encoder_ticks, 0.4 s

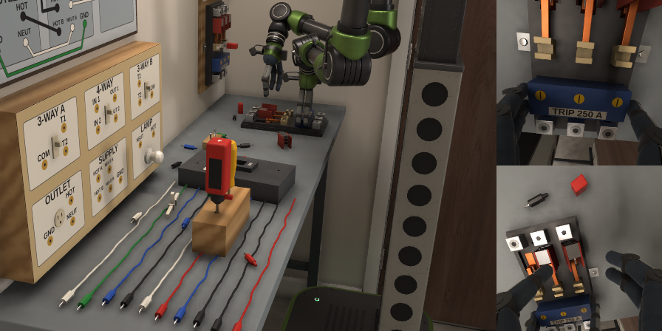R joints 21 -12 112 41 -106 86, 379 -259 952, 2 -1 -100, -12 -99 0, 65, tips 0 -42 145, 12 41 147, -12 40 147. L joints -65 1 90 19 -57 150, 248 -199 898, 0 1 -100, 1 -100 -1, 119, tips 0 68 148, 12 -68 149, -12 -68 149. Torso joints 782. Base. Camera -35 1703 1492, 22 -90 -38, -97 -25 4
2281,1914,3328,2510,845,3025,65,0,-42,145,12,41,147,-12,40,147,1312,2062,3078,2261,1404,3751,119,0,68,148,12,-68,149,-12,-68,149,782,0,0,2048

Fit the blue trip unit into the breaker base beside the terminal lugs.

2282,1914,3328,2510,845,3025,65,0,-42,145,12,41,147,-12,40,146,1312,2061,3099,2257,1386,3759,119,0,68,149,12,-67,149,-12,-68,149,782,0,0,2048
